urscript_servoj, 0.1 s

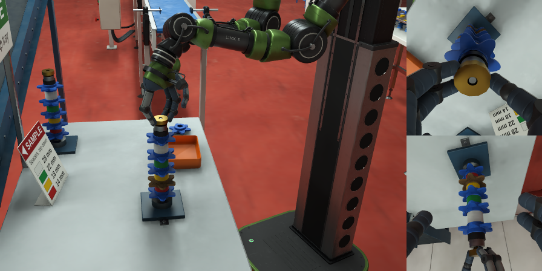R joints -14 3 98 -7 -51 -124, 594 -39 265, 25 51 -82, -89 45 1, 94, tips 0 -56 146, 12 55 147, -12 55 147. L joints -16 26 78 -23 -70 -145, 670 97 288, 0 0 -100, 95 31 0, 28, tips 0 23 144, 12 -23 146, -12 -22 146. Torso joints 809. Base. Camera 1107 1104 809, -44 -77 -46, -88 48 3
servoj([-0.2496, 0.0589, 1.7136, -0.1158, -0.8897, -2.1641]) # right
rq_move(65) # right
set_thumb([0.000, -0.056, 0.146]) # right
set_index([0.012, 0.055, 0.147]) # right
set_middle([-0.012, 0.055, 0.147]) # right
servoj([-0.2749, 0.4507, 1.3569, -0.3936, -1.2239, -2.5255]) # left
rq_move(198) # left
set_thumb([0.000, 0.023, 0.144]) # left
set_index([0.012, -0.023, 0.146]) # left
set_middle([-0.012, -0.022, 0.146]) # left
set_torso([0.809])
set_base([0.000, 0.000, 0.0000])

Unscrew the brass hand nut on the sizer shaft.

servoj([-0.2507, 0.0567, 1.7166, -0.1171, -0.8899, -2.1628]) # right
set_index([0.012, 0.056, 0.147]) # right
set_middle([-0.012, 0.056, 0.147]) # right
servoj([-0.2953, 0.4759, 1.3229, -0.5140, -1.3185, -2.3012]) # left
rq_move(228) # left
set_thumb([0.000, -0.007, 0.129]) # left
set_index([0.012, 0.003, 0.136]) # left
set_middle([-0.012, 0.003, 0.136]) # left
set_base([0.000, 0.000, 0.0005])
